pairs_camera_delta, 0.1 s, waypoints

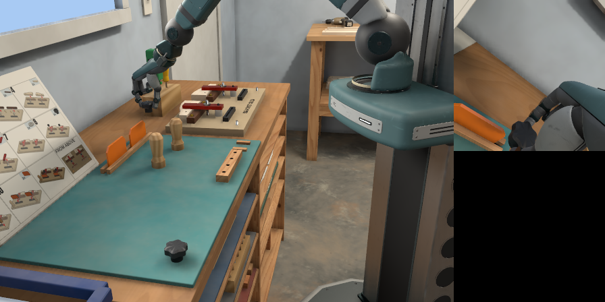R -231 -139 1281, 2 92 40, -91 -14 39, 20, tips 15 22 124, 15 70 125, 7 45 63. Base. Camera 1284, -3 -92 -39

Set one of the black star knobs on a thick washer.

position x=+82 y=-37 z=+89 rotation rx=+0.2 ry=+9.9 rz=+4.1 grip=-15 thumb thumb_x=+1 thumb_y=+14 thumb_z=-3 index index_x=+2 index_y=-16 index_z=-4 middle middle_x=+0 middle_y=+0 middle_z=+0 | base forward=+0 left=+0 turn_left=+0.0
